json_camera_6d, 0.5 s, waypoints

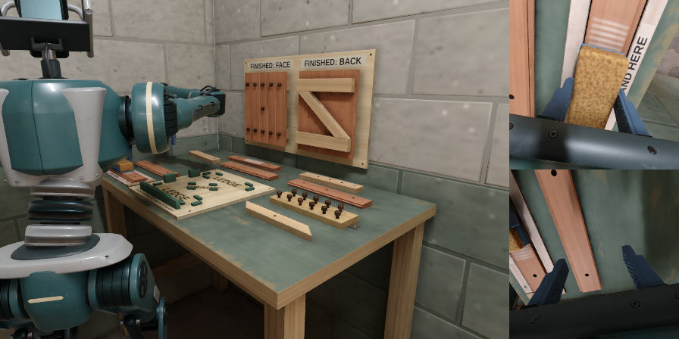R -369 -107 1379, 1 97 26, 75 -17 63, 72. L -527 -23 1350, 0 96 27, -76 17 -63, 51. Base. Camera 361, -1 -97 -26
{"right": {"position": [-0.369, -0.107, 1.379], "rotation": [-0.656, -0.190, 0.731, 0.755, -0.172, 0.633], "gripper": 0.072}, "left": {"position": [-0.527, -0.023, 1.350], "rotation": [0.654, 0.199, -0.729, -0.756, 0.175, -0.631], "gripper": 0.051}, "base": [0.000, 0.000, 0.000]}

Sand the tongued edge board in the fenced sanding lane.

{"right": {"position": [-0.369, -0.106, 1.380], "rotation": [-0.651, -0.185, 0.737, 0.759, -0.171, 0.628], "gripper": 0.072}, "left": {"position": [-0.511, -0.012, 1.333], "rotation": [0.655, 0.195, -0.730, -0.756, 0.174, -0.632], "gripper": 0.041}, "base": [0.000, 0.000, 0.000]}
